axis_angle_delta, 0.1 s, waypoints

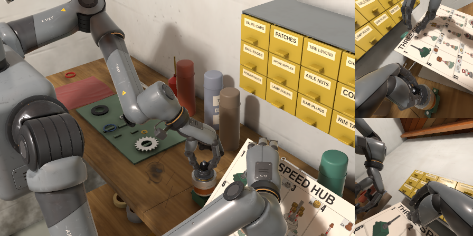R 473 -358 1131, 62 55 -56, 40 39 83, 12, tips 17 32 124, 25 61 124, 6 61 124, -14 61 121. L 447 -196 1031, 0 -1 -100, -81 58 -1, 21, tips 17 -28 124, 25 -65 124, 6 -67 125, -13 -40 67. Base. Camera -139 -918 1780, 48 68 -54, 80 -60 -5

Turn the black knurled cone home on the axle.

right position: 0.0 0.0 0.0; thumb: 0.0 0.0 0.0; index: 0.0 0.0 0.0; middle: 0.0 -0.1 0.0; ring: 0.0 0.0 0.0
left position: 0.0 -0.3 0.0; rotation: 0.00 0.00 1.00 51.4; gripper: 2.1; thumb: -0.1 0.0 0.0; index: 0.0 0.0 0.0; middle: 0.0 0.3 -0.1; ring: 0.0 0.0 0.0
base: 0.0 0.0 0.0
